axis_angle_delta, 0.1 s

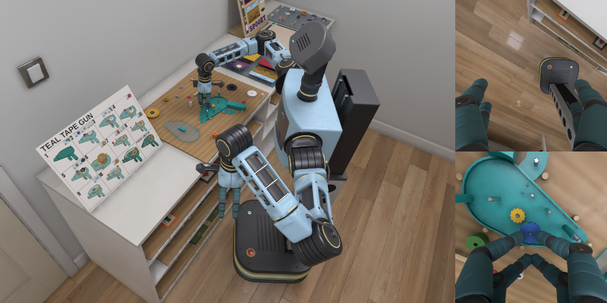R 416 -363 54, 0 0 -100, 1 100 0, 12, tips 18 -15 130, 19 13 130, -19 6 130, -19 -6 130. L 302 330 297, 0 0 -100, 0 -100 0, 112, tips 19 66 131, 19 -66 131, -19 -66 131, -19 66 131. Base. Camera 340 848 1064, -3 -66 -75, -100 -2 6

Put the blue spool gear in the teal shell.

right position: 0.0 0.0 -0.7; gripper: 0.0; thumb: 0.0 0.8 -0.3; index: 0.0 -1.2 -0.5; middle: 0.0 -1.4 -0.7; ring: 0.0 1.3 -0.6
left position: 0.0 0.0 0.0
base: 0.0 0.0 0.0
